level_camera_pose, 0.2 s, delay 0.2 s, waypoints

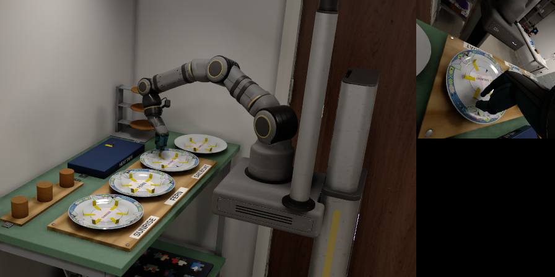R -117 690 1779, -7 99 12, 51 14 -85, 4, tips 12 27 104, 13 51 105, 6 36 61. Base. Camera 731, 3 34 94, 100 -8 0
R471673695493599512551514415004t500500500i500500500m500500500 B500500500

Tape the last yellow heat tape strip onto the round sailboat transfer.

R459667697501599514491514401003m500501501
